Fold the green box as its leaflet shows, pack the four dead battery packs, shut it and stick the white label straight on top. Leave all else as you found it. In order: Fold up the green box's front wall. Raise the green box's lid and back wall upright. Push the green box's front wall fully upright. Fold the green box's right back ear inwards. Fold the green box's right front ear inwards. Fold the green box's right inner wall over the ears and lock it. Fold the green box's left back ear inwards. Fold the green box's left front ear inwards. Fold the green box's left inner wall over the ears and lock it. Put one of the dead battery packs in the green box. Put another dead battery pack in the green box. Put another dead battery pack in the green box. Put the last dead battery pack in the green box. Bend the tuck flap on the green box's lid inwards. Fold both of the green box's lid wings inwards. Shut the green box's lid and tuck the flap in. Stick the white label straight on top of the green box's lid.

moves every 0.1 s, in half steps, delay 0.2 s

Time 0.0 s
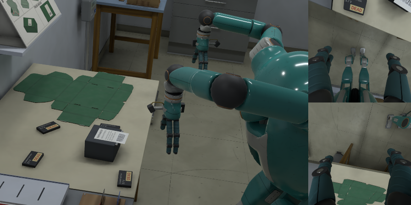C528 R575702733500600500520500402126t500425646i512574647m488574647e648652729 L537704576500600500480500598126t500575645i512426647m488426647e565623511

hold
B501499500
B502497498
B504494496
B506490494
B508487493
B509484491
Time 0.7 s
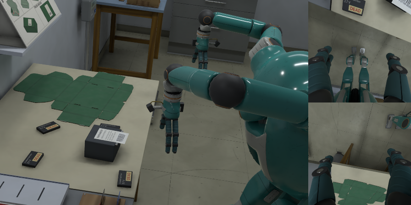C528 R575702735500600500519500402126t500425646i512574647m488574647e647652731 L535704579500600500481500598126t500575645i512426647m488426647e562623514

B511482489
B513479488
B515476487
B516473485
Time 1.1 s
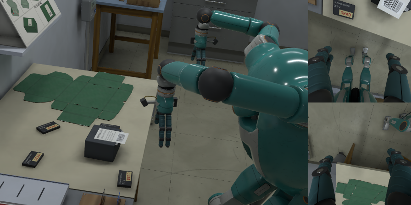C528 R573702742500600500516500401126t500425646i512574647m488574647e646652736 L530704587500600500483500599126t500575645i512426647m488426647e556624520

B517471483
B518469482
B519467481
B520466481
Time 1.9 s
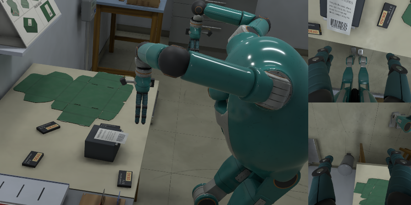C528 R569702773500600500506500400126t500425646i512574647m488574647e641652758 L510704622500600500494500600126t500575645i512426647m488426647e529623554

B523461477
B523460477
B523461478
B523461478
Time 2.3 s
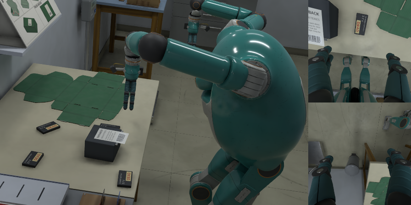C528 R568702792500600500499500400126t500425646i512574647m488574647e639652773 L499704646500600500501500600126t500575645i512426647m488426647e513623576

B523462478
B523462478
B522463479
B521465480
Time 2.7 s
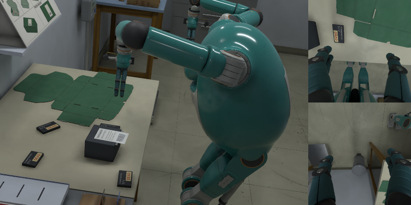C528 R569702812500600500492500400126t500425646i512574647m488574647e638652788 L490704671500600500508500600126t500575645i512426647m488426647e499623600

B520467481
B518469482
B517471483
B516473485
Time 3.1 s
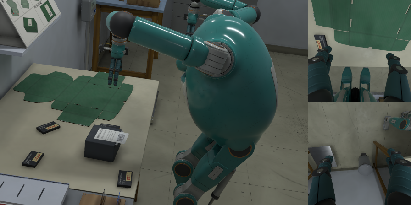C528 R570702830500600499486499401126t500425646i512574647m488574647e638652802 L482704695500600500514500599126t500575645i512426647m488426647e488623623

B515475486
B514478487
B512480489
B510483491
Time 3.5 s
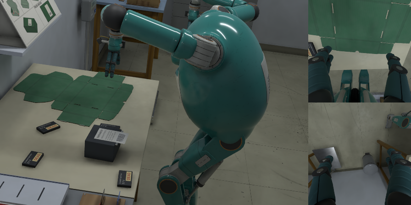C528 R573702844500600499481499402126t500425646i512574647m488574647e639652812 L478704713500600500519500598126t500575645i512426647m488426647e480623641

B508486492
B507490493
B505493495
B503496498
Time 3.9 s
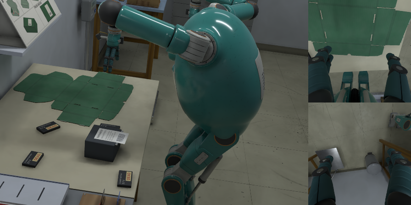C528 R574702853500600499478499402126t500425646i512574647m488574647e640652820 L476704725500600500522500598126t500575645i512426647m488426647e475623654

hold
hold
hold
hold
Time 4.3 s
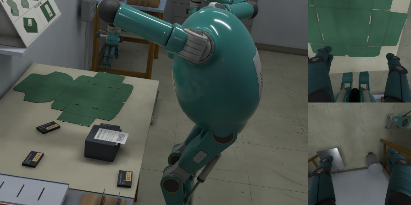C528 R574702855500600499477499403126t500425646i512574647m488574647e639652821 L475704728500600500522500597126t500575645i512426647m488426647e474623656

hold
hold
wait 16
R496502498
R490506497498498501500
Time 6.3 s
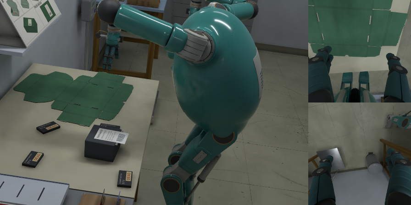C528 R575702855500600499477500403126t500425646i512574647m488574647e639652821 L475704727500600500522500597126t500575645i512426647m488426647e474623656

R485508494498496504500
R480510490496494505500e495516504
R473514488495492506500e486524508
R466516486493490508500e485526509
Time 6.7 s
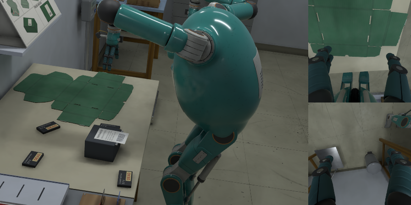C528 R572703854498600498479498402126t500425646i512574647m488574647e639652821 L475704727500600500522500597126t500575645i512426647m488426647e474623656

R461518482495490509500e486522508
R456518479495488509500e483520511
R450520475493486510500e477528513
R442518471493486513500e473534511
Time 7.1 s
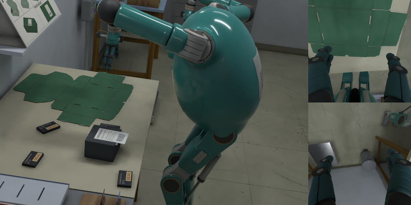C528 R564707850493600494487493401126t500425646i512574647m488574647e636657823 L475704728500600500522500597126t500575645i512426647m488426647e474623656

R439518466493484513500e470534513
R434516463491482515500e464534515
R430516458491480515500e459534516
R427514455491478515500e457534516
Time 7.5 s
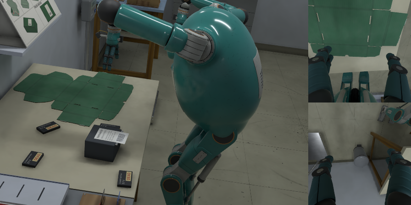C528 R551711843485598487500486401126t500425646i512574647m488574647e630664826 L475704728500600500522500597126t500575645i512426647m488426647e474623656

R424508450492478516500e454532515
R423506443492478516500e448532515
R424506437491476515500e445532514
R425502432493476513500e440530514
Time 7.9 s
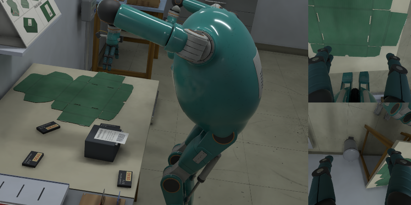C528 R534714832477595477518481403126t500425646i512574647m488574647e620671830 L475704728500600500522500597126t500575645i512426647m488426647e474623656

R425500426493476513500e439528512
R429498421493476510500e436524512
R436496418495476509500e432522510
R438492414495474509500e428518508
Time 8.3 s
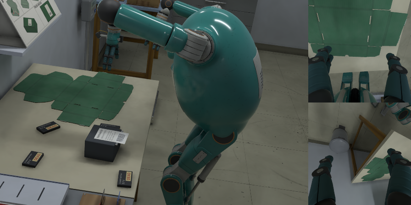C528 R517714816473591467538478410126t500425646i512574647m488574647e607677833 L475704728500600500522500597126t500575645i512426647m488426647e474623656

R444490412496472508500
R452486411498474507500
R456486410499474508500
R463484412500474507500e426496502
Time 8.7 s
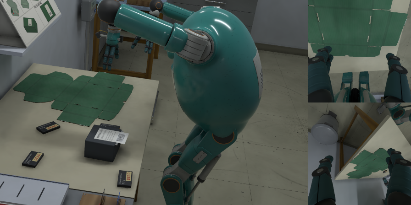C528 R504712797476588459556478420126t500425646i512574647m488574647e591681835 L475704728500600500522500597126t500575645i512426647m488426647e474623656

R470482415502472506500e424486503
R475482418505472506500e424482500
R482482421505474506500e428478498
R487480427506476505500e431472495
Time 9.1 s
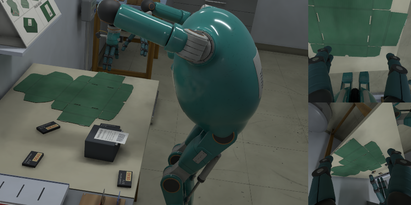C528 R497709777481588456573483434126t500425646i512574647m488574647e573680836 L475704728500600500522500597126t500575645i512426647m488426647e474623656

R493482432509476505500e432468494
R495484438509476505500e437462493
R500486444511476504500e441458492
R503484452512478506500e444454490
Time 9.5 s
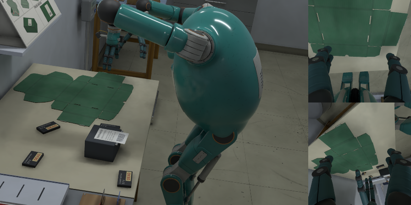C528 R494705761485590459585490448126t500425646i512574647m488574647e557674835 L475704728500600500522500597126t500575645i512426647m488426647e474623656

R507488460514480505500e450452491
R509490465514482505500e453450488
R508490471514484505500e459448489
R509494478515484503500e463448488
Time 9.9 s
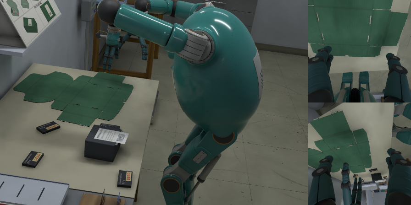C528 R495702751488593466592498462126t500425646i512574647m488574647e545664833 L475704727500600500522500597126t500575645i512426647m488426647e474624656

R509494485515486503500e467446487
R510494490515488503500e473446488
R511494494515490503500e475448484
R509494495515492503500e479448486
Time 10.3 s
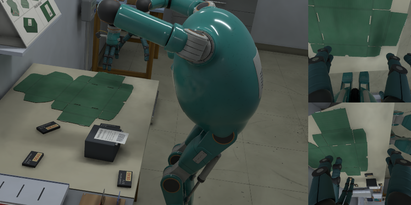C528 R498701747489596475596504473126t500425646i512574647m488574647e536652830 L475704727500600500522500597126t500575645i512426647m488426647e474623656

R510498497514494502500e481450485
R510498500513496500500e485454487
R510500503510496500500e489460486
R511500504510498500500e491462489
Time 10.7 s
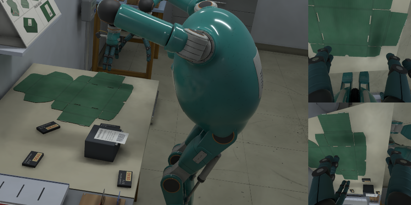C528 R500700747487598486597509479126t500425646i512574647m488574647e531641827 L475704727500600500522500597126t500575645i512426647m488426647e474623656

R511502504510500500500e490464487
R509500505510502500500e492464486
R508500507510502500500e493468488
R508502507507502500500e496472488
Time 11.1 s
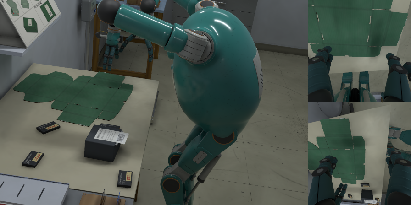C528 R502700748488599494598511481126t500425646i512574647m488574647e529632824 L475704728500600500522500597126t500575645i512426647m488426647e474624656

R508504507506502498500e496476488
R505500506504502499500e497478487
R504502505504502499500e497486492
R504502505504502499500e495490491
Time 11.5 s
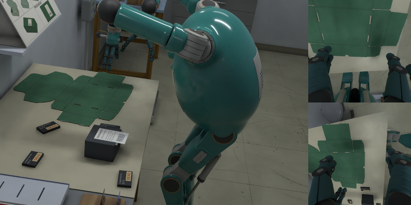C528 R504701750488599500597512480126t500425646i512574647m488574647e528625821 L475704728500600500522500597126t500575645i512426647m488426647e474623656

R502500503503502500500e499488496
hold
R501500502
hold
